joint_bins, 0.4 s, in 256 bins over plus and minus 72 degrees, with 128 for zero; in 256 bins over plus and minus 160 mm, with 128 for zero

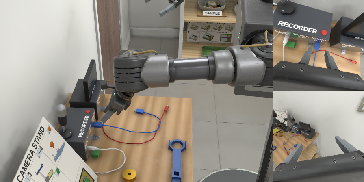R joints -2 69 23 135 -52 -2 -100, 476 -346 314, 73 57 -38, 66 -74 15, 110. L joints 92 19 -114 106 -65 -39 -2, 589 151 88, 56 3 -83, 6 -100 1, 43. Torso joints 729. Camera 241 1253 1042, 16 -79 -59, -98 -18 -2

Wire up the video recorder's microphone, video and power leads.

128 128 128 128 128 128 128 255 141 104 116 150 119 129 169 99 128
